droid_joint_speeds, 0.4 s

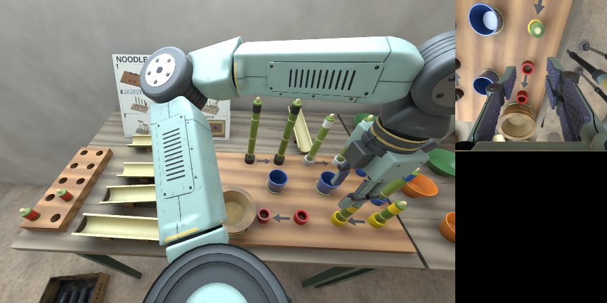R joints -12 110 61 126 57 99 -32, 394 -280 182, 0 -2 -100, -100 0 0, 40. Torso joints 590. Base. Head -8 48. Camera 234 -11 518, 66 -9 -74, -14 -99 0

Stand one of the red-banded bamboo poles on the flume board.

[-0.80, -0.22, -0.30, 0.38, -0.14, 0.13, 0.37, 0.66, 0.003, 0.000, 0.000, 0.000, 0.00, 0.00]
